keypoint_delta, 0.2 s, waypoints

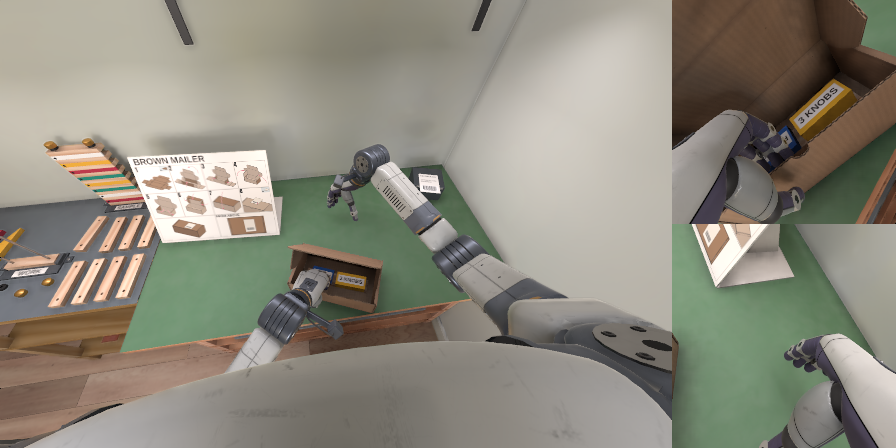R 22 583 473, 6 96 -29, -68 25 69, 96, tips 16 -12 123, 21 106 124, 4 106 125, -12 107 121, -28 104 102. L -44 640 212, 4 100 8, -36 9 -93, 30, tips 15 -24 124, 21 -69 125, 5 -70 125, -12 -70 121, -28 -72 109. Base. Head -9 54. Camera 704, 0 81 58, 100 0 0

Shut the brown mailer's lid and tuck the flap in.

R500500500501501500500501500t499501500i500500500m500500500r500500500l500500499 L500504500498501496501500504t500500500i500501500m500499500r500500500l500500500 B500500500 E500500
